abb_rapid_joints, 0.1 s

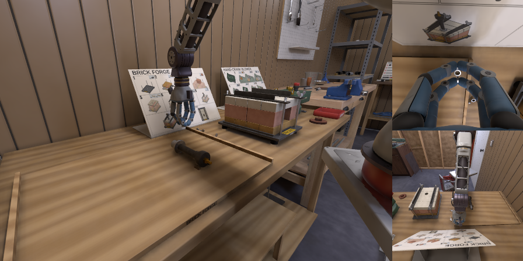R joints 36 52 84 -1 44 82, 782 -385 875, -1 -1 -100, -46 -89 1, 0, tips 18 -7 146, 18 6 146, -18 7 146, -18 -7 146. Torso joints 457. Base. Camera 501 288 1096, 30 -89 -34, -95 -32 -1
MoveAbsJ [36.1,51.7,84.0,-1.0,44.1,82.3], vmax, fine, tool0;
g_MoveTo 0.0;
Set_thumb [18.2,-6.8,146.0];
Set_index [18.4,6.4,146.3];
Set_middle [-18.4,6.8,145.6];
Set_ring [-18.4,-6.6,145.5];
Set_torso [457.0];
Set_base [0.0,0.0,0.0];

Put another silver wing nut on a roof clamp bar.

MoveAbsJ [39.1,48.7,84.4,-0.9,46.7,68.7], vmax, fine, tool0;
Set_thumb [18.2,18.9,129.6];
Set_index [18.4,-31.1,119.6];
Set_middle [-18.4,-28.4,120.5];
Set_ring [-18.4,27.4,121.6];
